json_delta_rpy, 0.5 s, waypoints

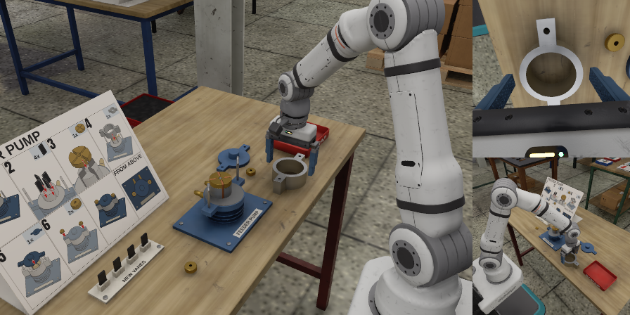R 420 -277 51, -1 0 -100, 100 -9 -1, 110. Camera 113 694 725, 36 -76 -55, -90 -44 0

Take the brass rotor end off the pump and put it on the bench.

{"arm": {"position": {"x": 35.0, "y": 76.4, "z": 86.7}, "rotation": {"roll": -0.1, "pitch": 0.1, "yaw": -0.1}, "grip": 0.60}}
